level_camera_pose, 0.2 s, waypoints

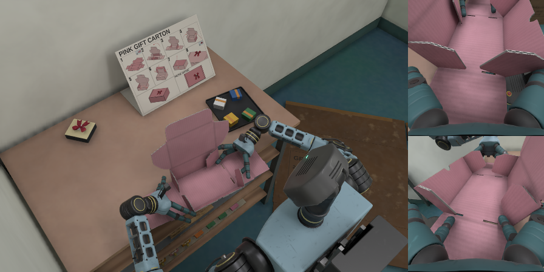R 113 1240 798, -63 36 -69, -73 3 68, 112, tips 18 -95 112, 19 96 112, -19 52 134, -19 -49 131. L -75 1251 662, 62 61 48, 62 0 -79, 112, tips 19 95 113, 19 -94 113, -19 -92 114, -19 92 115. Base. Camera 2072, 1 79 61, 100 -2 0
R528810449437536431427503568112t500500500i500500500m500500500r500500500 L481813416562561548562500421112t500500500i500500500m500500500r500500500 B500500500

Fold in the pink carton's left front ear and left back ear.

R528812449439536429426507567112t500501501i500499501m500495501 L483813419564562545558500418112m500498498r500502498
